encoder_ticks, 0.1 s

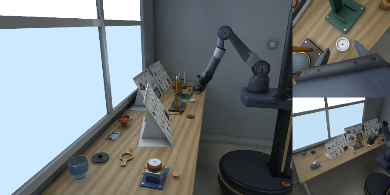R joints -2 51 106 -104 22 -42, 533 -63 852, 47 -35 -81, -59 -80 0, 80. Torso joints 545. Base. Camera 374 1749 1420, 30 -90 -31, -95 -30 -4
2023,2624,3254,861,2301,1575,80,545,0,0,2048

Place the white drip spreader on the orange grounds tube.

2025,2629,3250,854,2301,1580,80,544,0,0,2048
